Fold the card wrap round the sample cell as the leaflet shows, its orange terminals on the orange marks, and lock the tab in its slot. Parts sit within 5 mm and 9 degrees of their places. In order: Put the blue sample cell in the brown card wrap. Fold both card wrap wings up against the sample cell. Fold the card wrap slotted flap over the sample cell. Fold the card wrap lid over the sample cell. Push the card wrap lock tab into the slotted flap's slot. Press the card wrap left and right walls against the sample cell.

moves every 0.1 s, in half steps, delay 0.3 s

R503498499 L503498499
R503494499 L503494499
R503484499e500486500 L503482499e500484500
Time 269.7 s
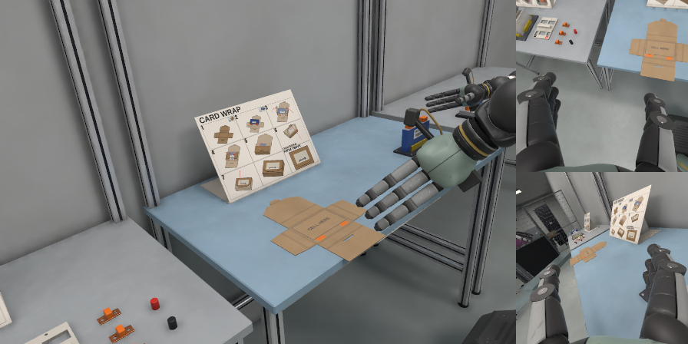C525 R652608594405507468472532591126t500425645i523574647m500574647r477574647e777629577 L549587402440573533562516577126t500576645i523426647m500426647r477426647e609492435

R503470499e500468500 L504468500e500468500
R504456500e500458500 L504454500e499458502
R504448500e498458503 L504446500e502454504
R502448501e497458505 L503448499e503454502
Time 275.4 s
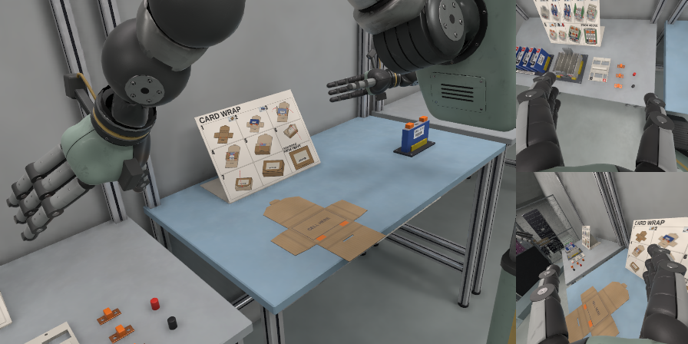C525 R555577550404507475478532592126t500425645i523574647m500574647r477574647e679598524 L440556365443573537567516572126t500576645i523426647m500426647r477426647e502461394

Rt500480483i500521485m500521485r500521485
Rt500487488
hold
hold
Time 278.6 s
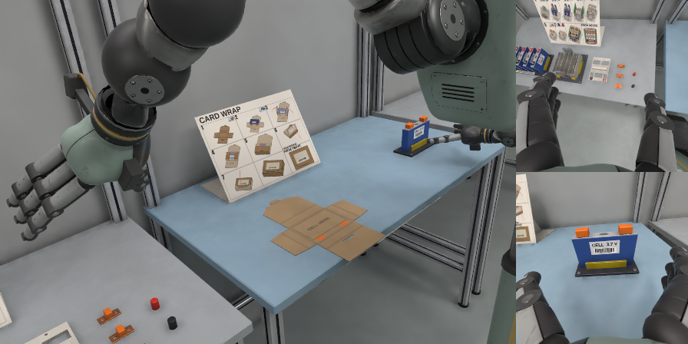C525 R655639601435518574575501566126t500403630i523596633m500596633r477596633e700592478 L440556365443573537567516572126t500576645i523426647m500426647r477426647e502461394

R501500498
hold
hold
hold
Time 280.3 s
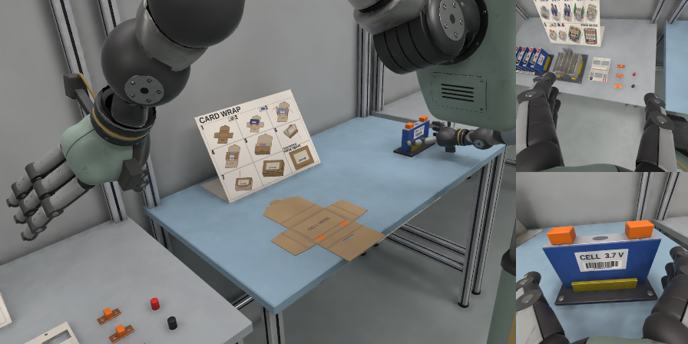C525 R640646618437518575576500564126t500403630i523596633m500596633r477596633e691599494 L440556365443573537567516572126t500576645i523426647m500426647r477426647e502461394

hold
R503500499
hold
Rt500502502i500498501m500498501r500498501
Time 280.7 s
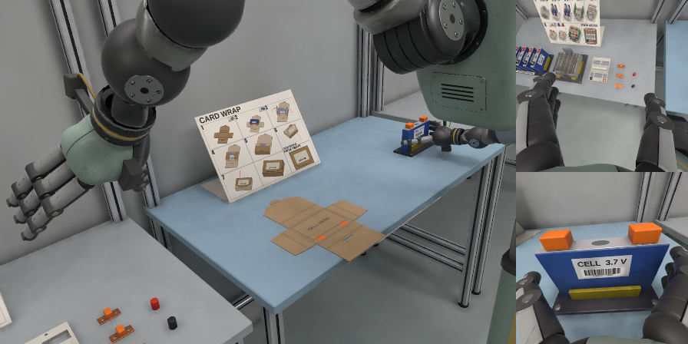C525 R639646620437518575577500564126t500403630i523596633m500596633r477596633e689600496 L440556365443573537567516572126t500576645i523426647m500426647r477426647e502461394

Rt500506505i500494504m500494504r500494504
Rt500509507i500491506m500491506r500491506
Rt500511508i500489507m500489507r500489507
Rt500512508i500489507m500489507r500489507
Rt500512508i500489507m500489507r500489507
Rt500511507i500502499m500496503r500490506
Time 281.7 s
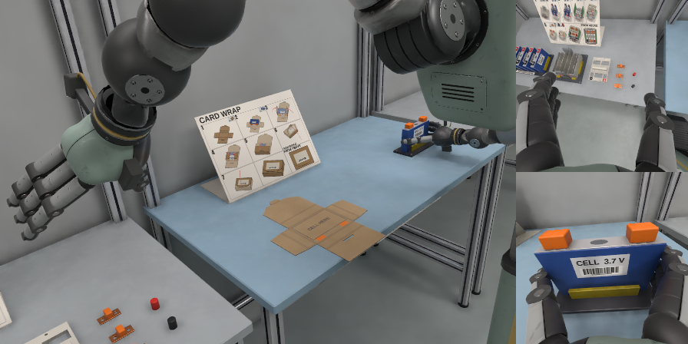C525 R639646620436518575576500565126t500416640i523584640m500583641r477582641e689600496 L440556365443573537567516572126t500576645i523426647m500426647r477426647e502461394

Rt500528509i500483507m500483506r500484506
Ri500483507
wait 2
R500494500
R500488500
R502478501
R502464501
R503452499
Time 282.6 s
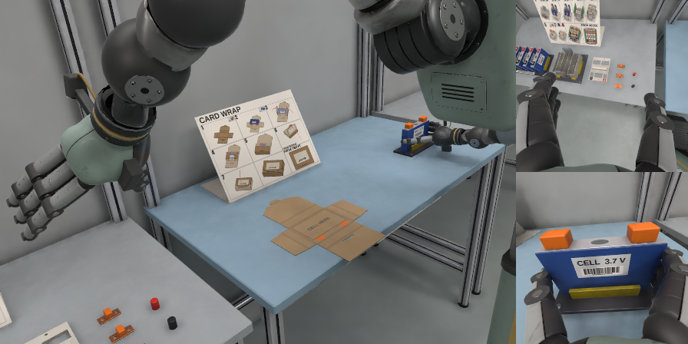C525 R639646620437518575576500564126t500418641i523582641m500582641r477581642e690600496 L440556365443573537567516572126t500576645i523426647m500426647r477426647e502461394

R502448497
R501454498
R501466498
R500480500
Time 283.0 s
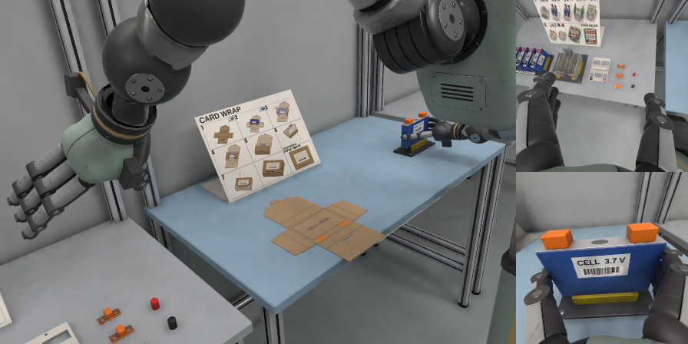C525 R639639620437518575577500564126t500418641i523582641m500581641r477581642e691599494 L440556365443573536567517572126t500576645i523426647m500426647r477426647e502461394

R503492499
hold
hold
hold
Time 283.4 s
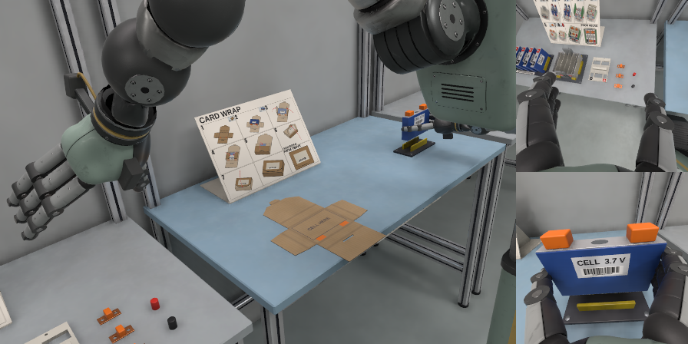C525 R639634620437518575577500564126t500418641i523582641m500581641r477581642e692599493 L440556365443573537567516572126t500576645i523426647m500426647r477426647e502461394

Rt500526509m500484507
hold
R502494497
hold
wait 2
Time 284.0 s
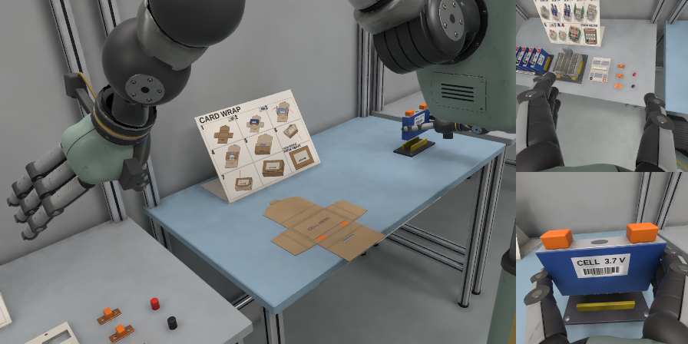C525 R639633620437518575576500564126t500418641i523582641m500582642r477581642e692599493 L440556365443573536567517572126t500576645i523426647m500426647r477426647e502461394

R497494493498498496500 L507512497508496503500e511500476
R492490487495498490500 L511530498516490505500e522500448
R482482476490494479500 L517552496528482508500e531512415
R471476464487490468500r500484506 L522572502542476508500e525538395
R458470451488484456500e548472510 L528590511554468504500e507572393
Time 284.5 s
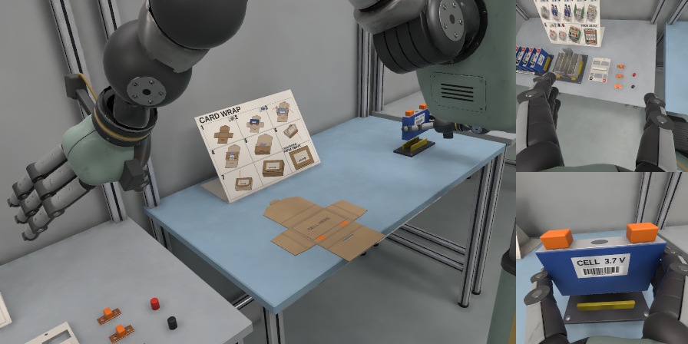C525 R638633620436520575576500565126t500418641i523582641m500582642r477581642e693598492 L440557365442572537566515573126t500576645i523426647m500426647r477426647e503461392

R445468441487476446500 L530600520563464498500
R434464433491468440500 L534606532570462491500
R429464426499464440500 L537602538570464484500
R427466422504460443500 L538594544567468477500e493606445
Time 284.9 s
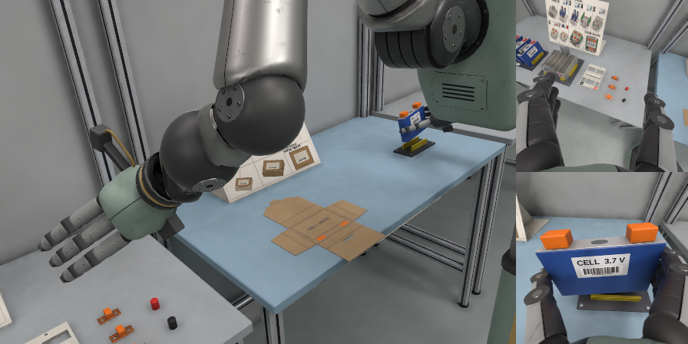C525 R631629611439544566567485572126t500418641i523582641m500581642r477581642e702592494 L445573367429554546548489587126t500576645i523426647m500426647r477426647e507475366

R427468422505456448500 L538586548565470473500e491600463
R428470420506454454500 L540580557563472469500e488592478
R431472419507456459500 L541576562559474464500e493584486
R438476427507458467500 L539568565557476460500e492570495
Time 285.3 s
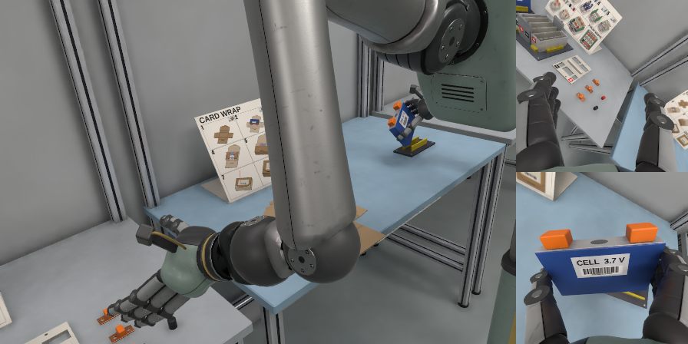C525 R617624596448568552538464585126t500417640i523581642m500581642r477580642e708586505 L452593374423540550524445580126t500576645i523426647m500426647r477426647e505494355

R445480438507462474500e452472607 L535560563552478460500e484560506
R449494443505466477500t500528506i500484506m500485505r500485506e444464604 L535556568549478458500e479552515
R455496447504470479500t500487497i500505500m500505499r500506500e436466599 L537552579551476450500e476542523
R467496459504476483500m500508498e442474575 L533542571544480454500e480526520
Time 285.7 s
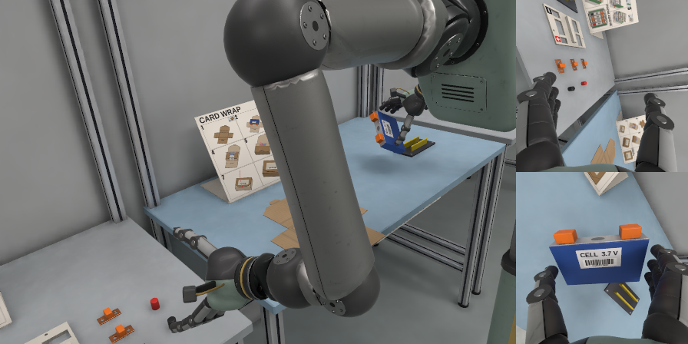C525 R601618577456580540493452587116t500435647i523570646m500569647r477568647e702579534 L461611389423537552487411544126t500576645i523426647m500426647r477426647e501516353

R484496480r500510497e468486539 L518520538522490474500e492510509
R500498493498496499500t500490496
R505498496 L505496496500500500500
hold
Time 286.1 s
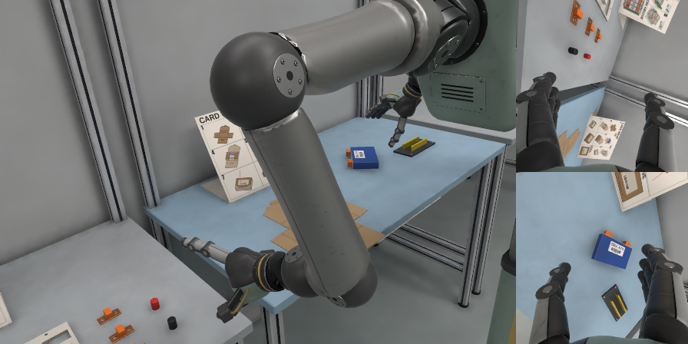C525 R592617567461584536469451581121t500432648i523571648m500570648r477570648e691573550 L467621405428543554453412508126t500576645i523426647m500426647r477426647e497522357

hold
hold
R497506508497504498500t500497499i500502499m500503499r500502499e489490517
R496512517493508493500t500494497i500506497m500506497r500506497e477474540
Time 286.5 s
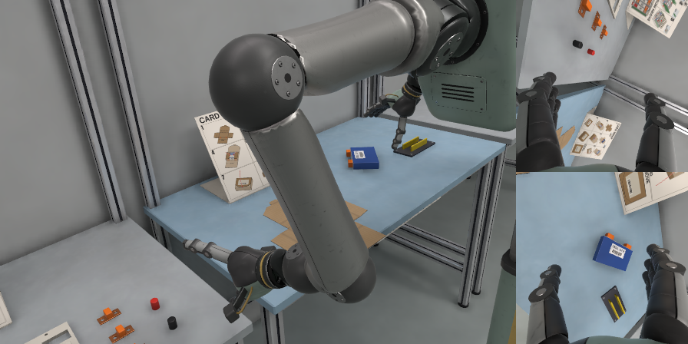C525 R593617567460585535469451582126t500426645i523573647m500572647r477573647e691573550 L468621404428544554452412508126t500576645i523426647m500426647r477426647e497522357

R492522531488514490500t500491495i500509495m500509495r500509495e460454558
R490530541483520486500t500489494i500511494m500511494r500511494e448442566
R489536550480524483500t500488492i500512492m500512492r500512492e436440566 L503500499
R489538555480526480500t500488491i500512491m500512492r500512492e427446558
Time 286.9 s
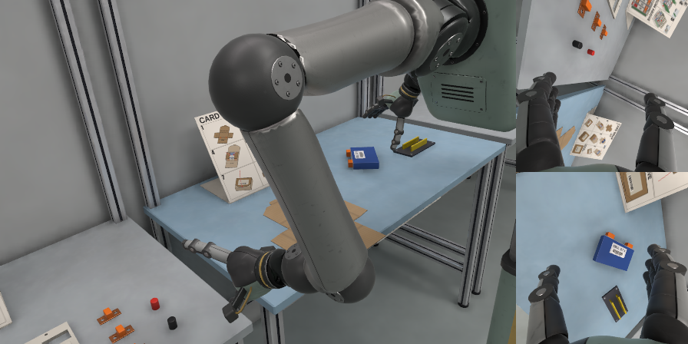C525 R592619569463587534470454584126t500424644i523575646m500575646r477575646e689571554 L468621404428544554452412508126t500576645i523426647m500426647r477426647e497522356

R487540556478526479500t500487490i500512491m500512492r500512492e422454547
R487540556477526480500i500509494e417464537
R486540558477526480500t500494495e415472528
R486542558478526479500e408476521
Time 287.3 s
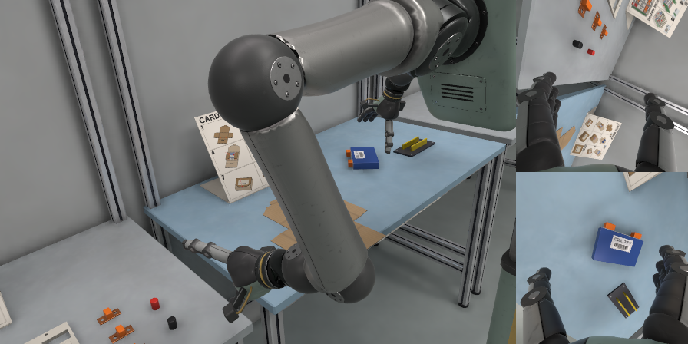C525 R589628581483595525483472594126t500411636i523589637m500590637r477590637e671556569 L468621405428544554452412508126t500576645i523426647m500426647r477426647e497522357

R487540556480524480500e403478514
R490538553481524481500e400484504
R492530542485520486500e411492497
R496520528489514491500e434494495
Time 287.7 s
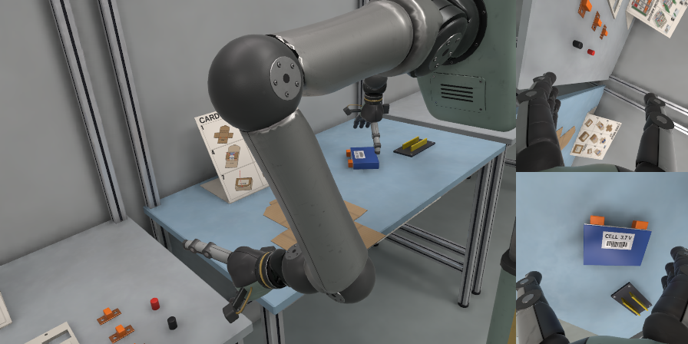C525 R586637593502600510499490600126t500403630i523597632m500596633r477596633e651551574 L468621404428544554452412508126t500576645i523426647m500426647r477426647e497522357

R503508514
R504500505501502498500
hold
hold
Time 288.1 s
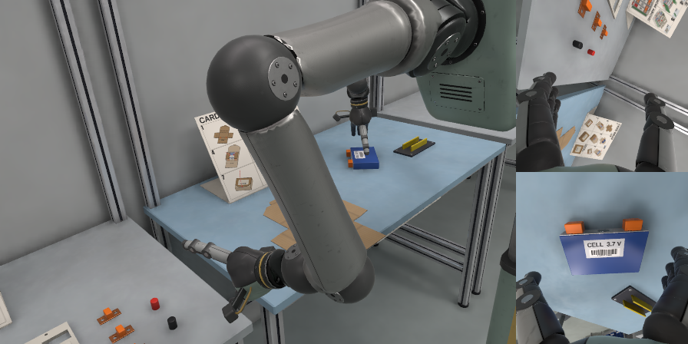C525 R584643601512599498512501599126t500403630i523597632m500596633r477596633e638549574 L467622405428544554452412508126t500576645i523426647m500426647r477426647e497522357

hold
hold
hold
hold
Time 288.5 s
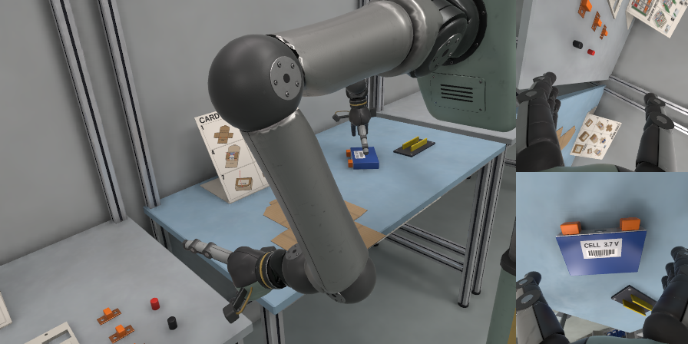C525 R584643601512599499512500599126t500403630i523597632m500596633r477596633e637549574 L468621404428544554452412508126t500576645i523426647m500426647r477426647e497522357

R506500499
hold
hold
hold
R503510499
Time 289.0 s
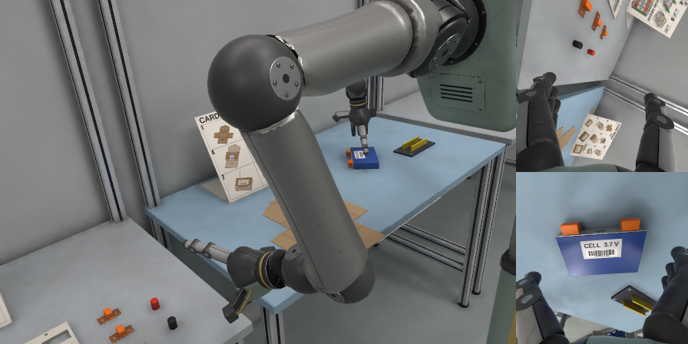C525 R585643601512599499512500599126t500403630i523597632m500596633r477596633e637549574 L468621404428544554452412508126t500576645i523426647m500426647r477426647e497522357

R503522499e491502496
R504536500499502502500e488504497
R504544500e484510495
R506544499
R504534498
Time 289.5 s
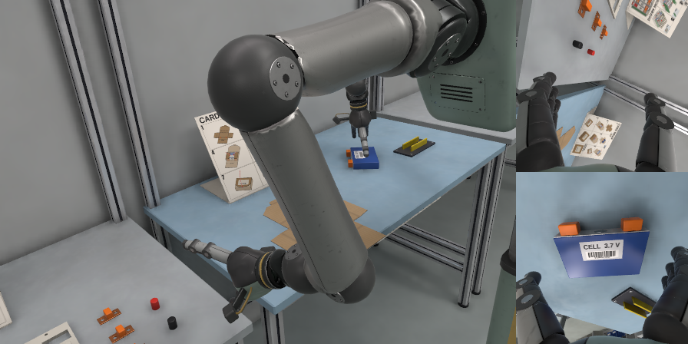C525 R585646601512599499512500599126t500403630i523597632m500596633r477596633e637550573 L468621404428544554452412508126t500576645i523426647m500426647r477426647e497522357

R503522499
R503512499
R503506499
hold
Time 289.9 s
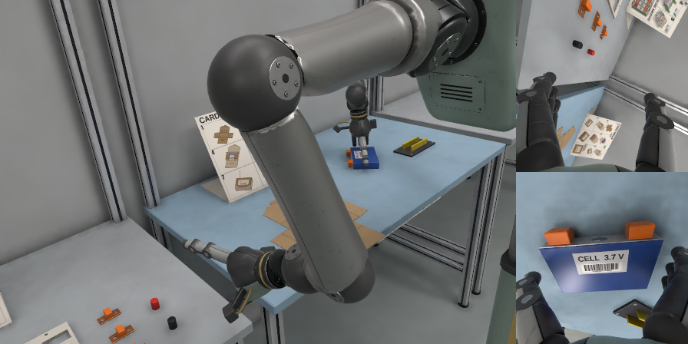C525 R585655601512599498513501599126t500403630i523597632m500596633r477596633e634552572 L468621404428544554452412508126t500576645i523426647m500426647r477426647e497522357

hold
hold
Rt500502502i500496502m500496502r500496502
Rt500506505i500492505m500493505r500493505
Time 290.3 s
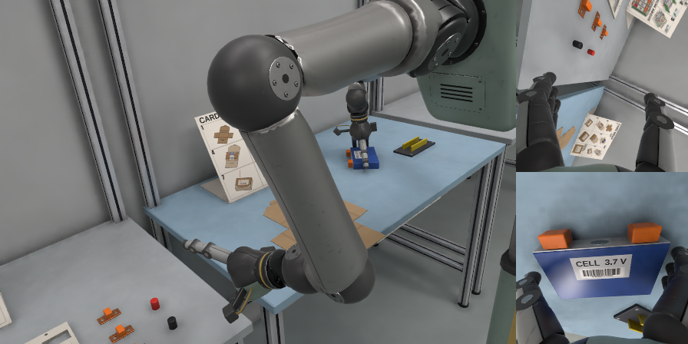C525 R585657601512599498513500599126t500403630i523597632m500596633r477596633e634553571 L468621404428544554452412508126t500576645i523426647m500426647r477426647e497522357

Rt500509508i500490507m500490507r500490507
Rt500511509i500489508m500489508r500489508
Rt500512509i500489508m500490507r500489507
Rt500513508m500489507r500489507
Rt500505503i500497501m500497501r500498501
Rt500508504i500495502m500495502r500497501
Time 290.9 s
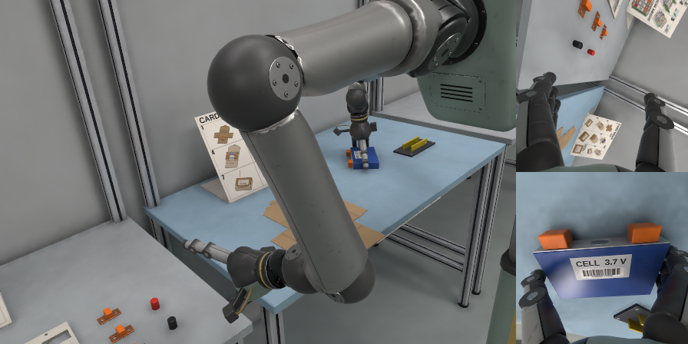C525 R585657601512599498513500599126t500410636i523587639m500587639r477587639e634553571 L468621404428544554452412508126t500576645i523426647m500426647r477426647e497522357

hold
Rr500495502
hold
hold
R504494498
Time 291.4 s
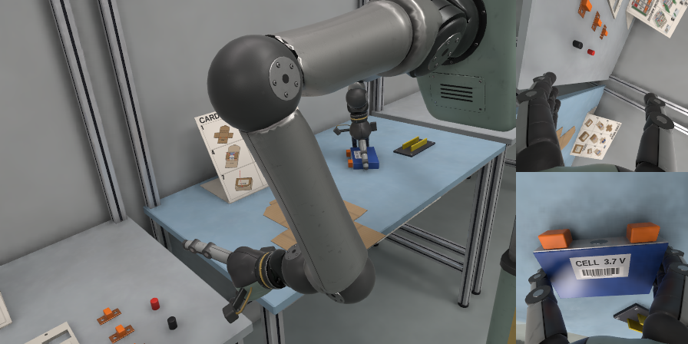C525 R585657601512599498513500599126t500415639i523585640m500584641r477583641e634553571 L468621404428544554452412508126t500576645i523426647m500426647r477426647e497522357

R502484497
R500464496
R498450492
R498452489t500505503i500496502m500495502r500496502
R499464490t500507503i500496502m500496502r500497502e505476508
R500482496t500507503i500496502m500496502r500497502
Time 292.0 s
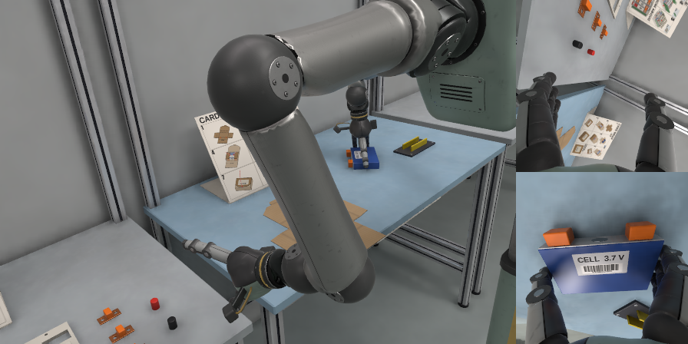C525 R585653601512599498513500599126t500417641i523583641m500582642r477582642e636552572 L468621405428544554452412508126t500576645i523426647m500426647r477426647e497522357

R503494499t500499500i500499501m500500501r500500501
Rt500499500i500497502m500498502r500497502
Rt500500501i500497502m500497502r500496502
Rt500502501i500496503m500495502
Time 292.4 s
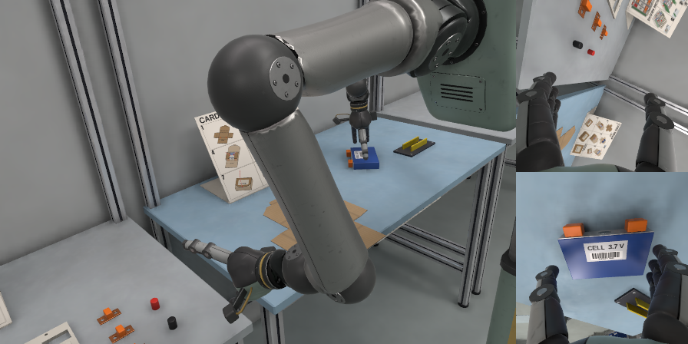C525 R584645599511599498513500599126t500424644i523579644m500577644r477578644e638547574 L468621404428544554452412508126t500576645i523426647m500426647r477426647e497522357

Rt500504502i500498501r500497502
Rt500500499m500499500r500501500
R503498499500494500500t500502500i500496500m500497500r500497500
R503498499500484500500t500505500i500493501m500495500r500494500
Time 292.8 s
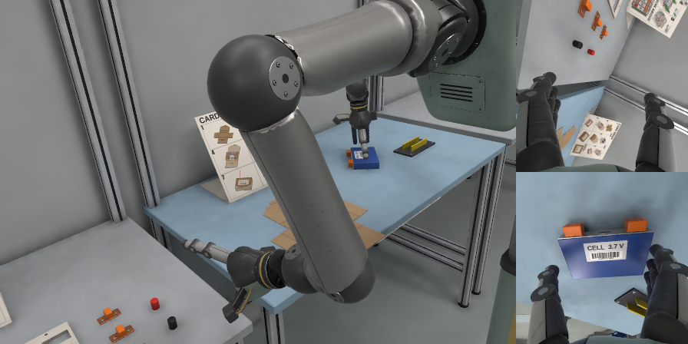C525 R584645599512599498513500599126t500425645i523575646m500573647r477574647e638547574 L468621404428544554452412508126t500576645i523426647m500426647r477426647e497522357

R503496499500468500500i500494500m500495500r500491500
R504496500502452501500t500504500i500495500m500495500r500496500
R504496500503444499500t500503500i500496500m500496500r500496500e502474508
R504494500501440498500t500503500i500497500
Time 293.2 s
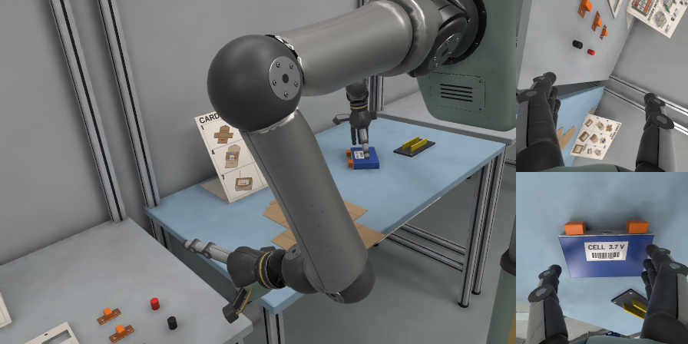C525 R584645599512599499504501600124t500428645i523570647m500569647r477569647e638547574 L468621404428544554452412508126t500576645i523426647m500426647r477426647e497522357

R503492502500438500500t500503500
R504496500500436500500m500499500
R504496500500436500500t500511502i500494501m500494501r500494501
R504494500501436498500t500500499i500500499m500500499r500500499
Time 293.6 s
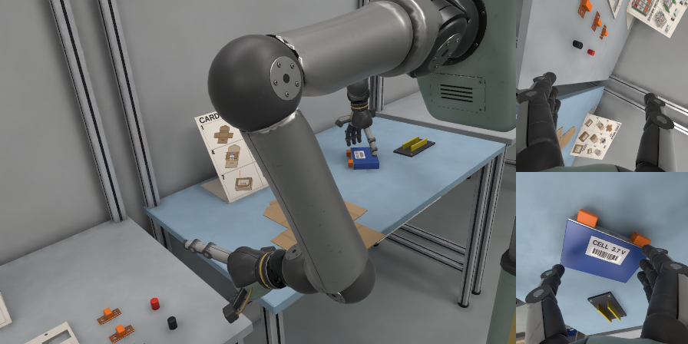C525 R585644600511599506456500590114t500433646i523564647m500564647r477564647e640542576 L468621404428544554452412508126t500576645i523426647m500426647r477426647e497522357

R506494502503438499500t500504500i500498500m500498500r500499500e516478505
R506494499502438501500t500496498i500503499m500503499r500503499
R504494500500438500500i500502500
R506496502501442498500
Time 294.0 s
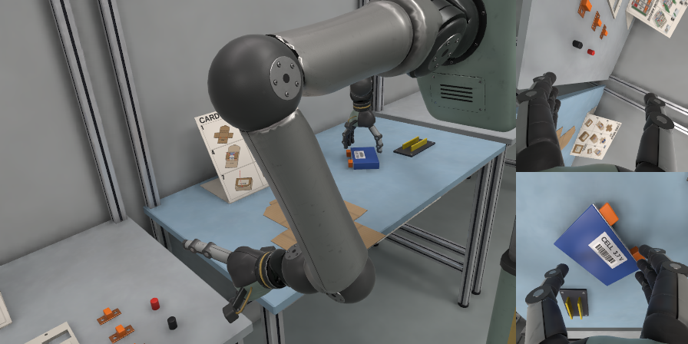C525 R585644600509599510423500563107t500437646i523562647m500562647r477562647e642541577 L468621404428544554452412508126t500576645i523426647m500426647r477426647e497522357

R503494502500454500500t500499500m500501500
R504496500500468500500
R503498499500482500500
hold
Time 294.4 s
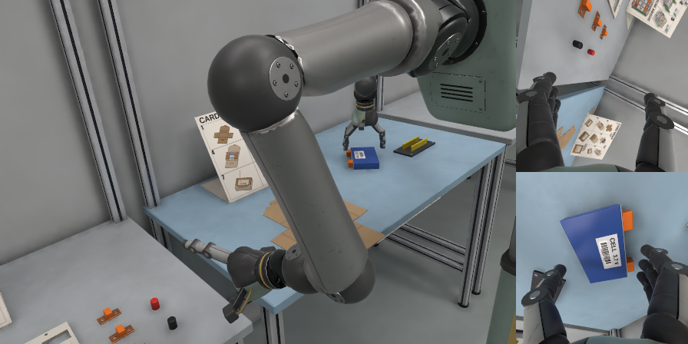C525 R586643600503599514402500521112t500434645i523564647m500564646r477564647e647536578 L468621404428544554452412508126t500576645i523426647m500426647r477426647e497522357

hold
hold
hold
R503510499
